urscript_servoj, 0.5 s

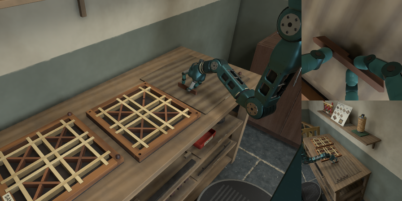R joints 18 1 108 19 -50 159, 514 -93 36, 37 0 -93, -93 2 -37, 27, tips 0 -41 152, 11 6 152, -11 6 153. Torso joints 679. Base. Camera -98 803 745, 57 -56 -60, -70 -71 0
servoj([0.3087, 0.0102, 1.8911, 0.3361, -0.8712, 2.7826])
rq_move(208)
set_thumb([0.000, -0.041, 0.152])
set_index([0.011, 0.006, 0.152])
set_middle([-0.011, 0.006, 0.153])
set_torso([0.679])
set_base([0.000, 0.000, 0.0000])

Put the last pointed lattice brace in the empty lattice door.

servoj([0.3088, 0.0337, 1.9892, 0.3074, -0.9858, 2.8304])
rq_move(233)
set_index([0.003, 0.001, 0.148])
set_middle([-0.004, 0.002, 0.148])
